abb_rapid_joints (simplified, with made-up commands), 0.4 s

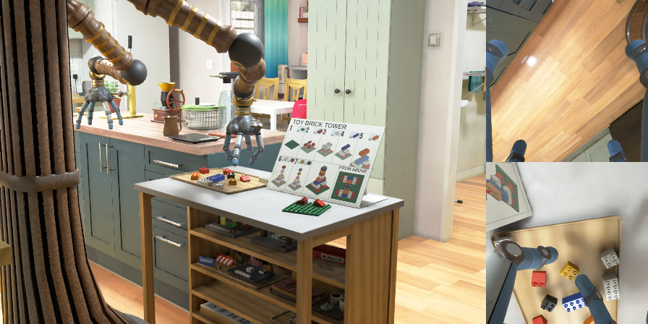R joints 45 63 -110 93 61 -74 -71, 632 -186 108, -1 -1 -100, -62 78 0, 41, tips 0 -30 179, 146 0 157, 0 31 179, -145 0 159. L joints -4 47 86 97 -48 -98 1, 455 675 187, 0 0 -100, 0 -100 0, 195, tips 0 110 179, 110 0 179, 0 -110 179, -110 0 179. Torso joints 567. Base. Camera -770 -1884 529, 62 76 -19, 77 -64 0
T_ROB_R: MoveAbsJ [45.0,63.2,-110.0,92.8,60.9,-74.0,-71.4], v10, fine, tool0;
T_ROB_R: g_MoveTo 41.5;
T_ROB_R: Set_thumb [0.0,-30.4,179.0];
T_ROB_R: Set_index [146.3,0.0,157.0];
T_ROB_R: Set_middle [0.0,30.7,178.7];
T_ROB_R: Set_ring [-144.8,0.0,158.7];
T_ROB_L: MoveAbsJ [-3.5,47.5,86.2,97.3,-47.8,-97.7,0.7], v10, fine, tool0;
T_ROB_L: g_MoveTo 195.4;
T_ROB_L: Set_thumb [0.0,109.7,178.8];
T_ROB_L: Set_index [109.8,0.0,178.8];
T_ROB_L: Set_middle [0.0,-109.8,178.8];
T_ROB_L: Set_ring [-109.8,0.0,178.8];
Set_torso [566.8];
Set_base [0.0,0.0,0.0];

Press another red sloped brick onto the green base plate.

T_ROB_R: MoveAbsJ [28.3,64.3,-108.0,74.2,68.3,-67.1,-107.9], v300, fine, tool0;
T_ROB_R: Set_thumb [0.0,-30.5,179.0];
T_ROB_R: Set_index [146.3,0.0,156.9];
T_ROB_R: Set_middle [0.0,30.1,178.5];
T_ROB_R: Set_ring [-146.2,0.0,158.0];
T_ROB_L: MoveAbsJ [-3.5,47.4,86.3,97.3,-47.7,-97.7,0.6], v10, fine, tool0;
Set_torso [567.6];
Set_base [0.0,0.2,0.0];
